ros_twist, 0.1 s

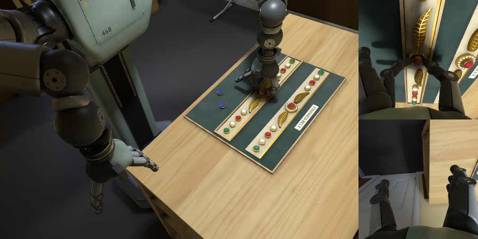R 510 -327 263, 0 0 -100, 0 100 0, 126, tips 0 -75 145, 23 74 147, 0 74 147, -23 74 147. L 493 280 44, 0 0 -100, 100 1 0, 21, tips 0 19 145, 23 -97 133, 0 -20 147, -23 -100 132. Base. Camera 849 -377 822, -51 36 -78, 71 69 -15

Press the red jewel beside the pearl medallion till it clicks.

right_twist: {linear: {x: 0.000, y: 0.000, z: 0.000}, angular: {x: 0.00, y: 0.00, z: 0.00}}
right_gripper: {position: 0.126}
right_thumb: {thumb_x: 0.000, thumb_y: 0.000, thumb_z: 0.000}
right_index: {index_x: 0.000, index_y: 0.000, index_z: 0.000}
right_middle: {middle_x: 0.000, middle_y: 0.000, middle_z: 0.000}
right_ring: {ring_x: 0.000, ring_y: 0.000, ring_z: 0.000}
left_twist: {linear: {x: 0.000, y: 0.000, z: 0.000}, angular: {x: 0.00, y: 0.00, z: 0.00}}
left_gripper: {position: 0.027}
left_thumb: {thumb_x: 0.000, thumb_y: 0.021, thumb_z: 0.000}
left_index: {index_x: 0.000, index_y: -0.011, index_z: -0.011}
left_middle: {middle_x: 0.000, middle_y: -0.019, middle_z: 0.000}
left_ring: {ring_x: 0.000, ring_y: 0.000, ring_z: 0.000}
cmd_vel: {linear: {x: 0.000, y: 0.000}, angular: {z: 0.00}}
